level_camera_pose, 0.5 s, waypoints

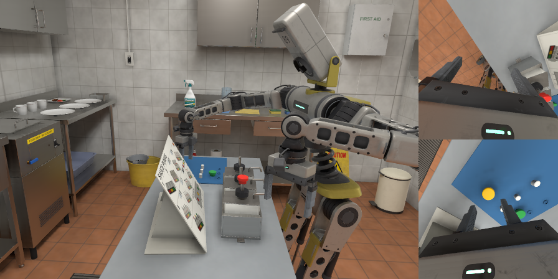R -99 506 1365, 0 100 -1, 57 1 82, 54. L 211 375 696, -1 100 0, -67 0 74, 110. Base. Camera 607, 1 29 96, 100 -2 0
R475626591500600499557501582054 L553594424499600500433500574110 B500500500

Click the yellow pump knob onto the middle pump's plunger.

R475645592500600499557501582054
